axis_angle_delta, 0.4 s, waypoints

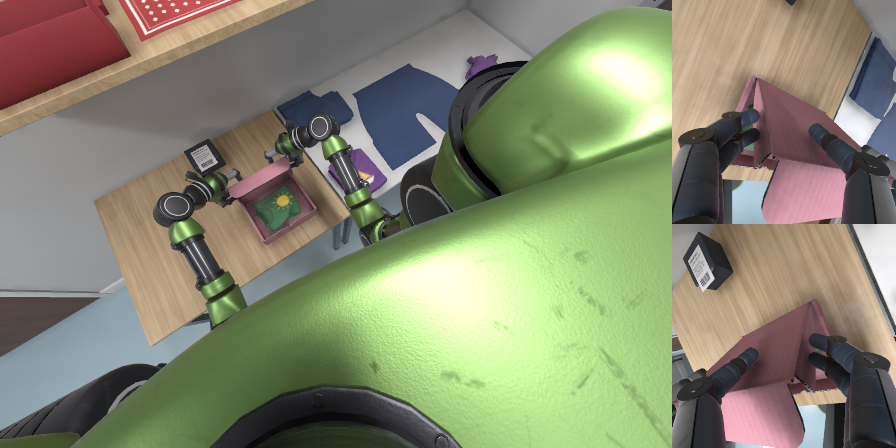R 559 -129 1027, 32 29 -90, -32 -86 -40, 54, tips 0 -36 145, 12 35 147, -12 34 146. L 560 58 1027, 32 -29 -90, 32 -86 39, 53, tips 0 36 146, 12 -35 147, -12 -34 146. Base. Camera 76 -29 1709, 26 -18 -95, -56 -83 0

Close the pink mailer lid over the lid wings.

right position: -1.9 0.1 -1.1; rotation: 0.39 -0.85 0.35 3.6; gripper: 5.3; thumb: 0.0 0.0 0.1; index: 0.0 0.0 0.0; middle: 0.0 -0.3 0.0
left position: -1.9 -0.1 -1.0; rotation: -0.38 -0.85 -0.37 3.6; gripper: 5.2; thumb: 0.0 0.0 0.0; index: 0.0 0.0 0.0; middle: 0.0 0.4 0.0
base: 0.0 0.0 0.0
